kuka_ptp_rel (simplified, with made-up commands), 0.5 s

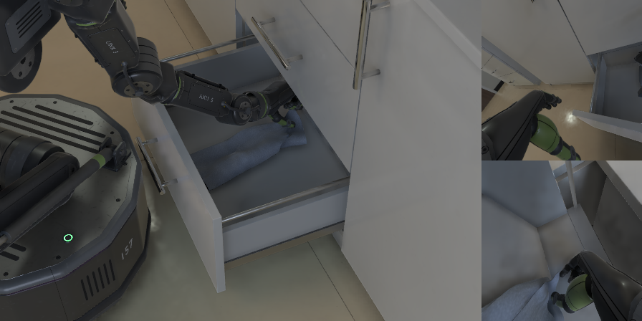R joints 21 -3 55 35 -57 18 -4, 498 -410 140, 32 -47 -82, 93 -1 36, 19, tips 15 23 125, 15 71 126, 6 43 74, -10 40 66, -22 39 59. L joints 15 3 -57 113 -17 -98 53, 358 -34 393, 0 0 -100, -100 0 0, 96, tips 15 12 123, 21 -106 124, 4 -106 125, -13 -107 122, -28 -104 102. Torso joints 14. Camera -762 -859 1420, 62 29 -73, 41 -91 -2

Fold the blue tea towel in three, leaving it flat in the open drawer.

R: PTP_REL {A1 -4.51, A2 -1.16, A3 -9.91, A4 8.65, A5 4.98, A6 -5.53, A7 4.61}
R: GRIP(18.7)
L: PTP_REL {A1 -0.02, A2 0.02, A3 -0.01, A4 -0.04, A5 -0.01, A6 0.06, A7 0.03}
